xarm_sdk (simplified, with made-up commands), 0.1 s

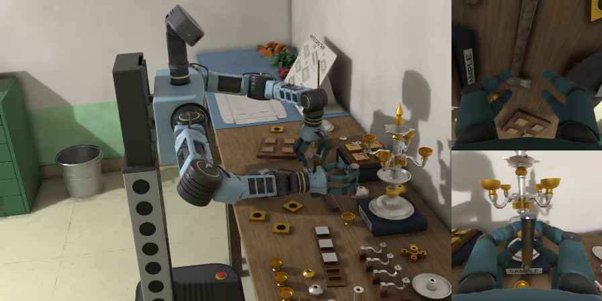R 523 -340 173, 100 1 1, 1 -100 -1, 15, tips 18 -13 130, 19 18 130, -19 16 131, -19 -15 131. L 474 -50 90, -2 5 -100, -96 -26 0, 50, tips 19 33 131, 19 -33 131, -19 -33 131, -19 33 131. Base. Camera 73 -1678 967, 6 89 -45, 99 -10 -6
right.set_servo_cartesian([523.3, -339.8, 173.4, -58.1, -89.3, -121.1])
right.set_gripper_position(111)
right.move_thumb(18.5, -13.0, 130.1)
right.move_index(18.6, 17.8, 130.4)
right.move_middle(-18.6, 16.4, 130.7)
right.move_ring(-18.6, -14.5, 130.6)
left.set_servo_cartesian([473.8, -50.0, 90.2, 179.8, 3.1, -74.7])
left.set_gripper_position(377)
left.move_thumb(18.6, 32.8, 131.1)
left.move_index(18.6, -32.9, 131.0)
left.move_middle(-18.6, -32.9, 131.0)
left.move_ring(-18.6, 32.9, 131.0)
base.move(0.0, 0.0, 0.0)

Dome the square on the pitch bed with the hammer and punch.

right.set_servo_cartesian([522.5, -342.8, 173.8, -62.3, -89.3, -116.9])
right.set_gripper_position(0)
right.move_thumb(18.5, 15.8, 112.4)
right.move_index(18.6, -25.9, 99.5)
right.move_middle(-18.6, -27.7, 97.9)
right.move_ring(-18.6, 27.5, 98.2)
left.set_servo_cartesian([473.2, -52.0, 90.4, 179.9, 3.3, -74.7])
left.set_gripper_position(379)
left.move_thumb(18.6, 32.7, 130.9)
left.move_index(18.6, -33.4, 131.0)
left.move_middle(-18.6, -33.4, 131.0)
left.move_ring(-18.6, 33.4, 131.0)
base.move(0.1, -16.6, -4.4)
